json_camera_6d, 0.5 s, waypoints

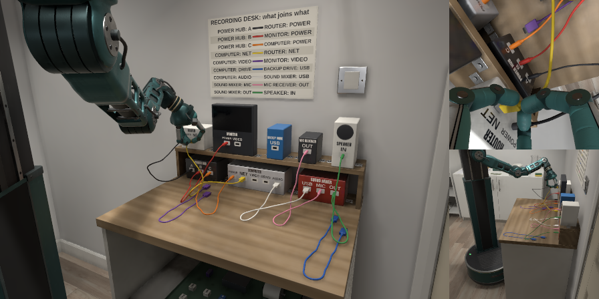R -132 -23 1116, 17 85 51, -98 18 2, 9, tips 0 -16 138, 5 3 131, -15 9 139. Base. Camera 430, -2 -97 -26
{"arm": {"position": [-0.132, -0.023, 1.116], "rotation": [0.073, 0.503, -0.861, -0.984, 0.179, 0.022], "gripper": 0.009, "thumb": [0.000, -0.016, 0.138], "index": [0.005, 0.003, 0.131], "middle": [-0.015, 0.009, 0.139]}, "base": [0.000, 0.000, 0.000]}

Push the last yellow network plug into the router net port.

{"arm": {"position": [-0.128, -0.026, 1.121], "rotation": [0.072, 0.505, -0.860, -0.984, 0.179, 0.023], "gripper": 0.000, "thumb": [0.000, -0.007, 0.132], "index": [0.005, 0.002, 0.131], "middle": [-0.002, 0.001, 0.129]}, "base": [0.000, 0.000, 0.000]}
